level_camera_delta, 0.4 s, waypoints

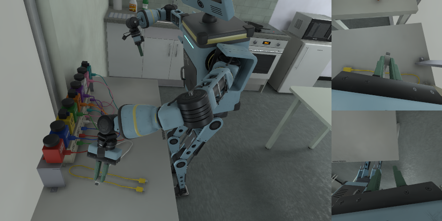R -96 591 1368, 37 90 -22, -11 28 96, 34. L -158 687 437, -13 87 -48, -97 0 26, 15. Base. Camera 798, 8 62 78, 99 -13 0

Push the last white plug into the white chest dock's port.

R500501500500500500500 L488465640500536499485
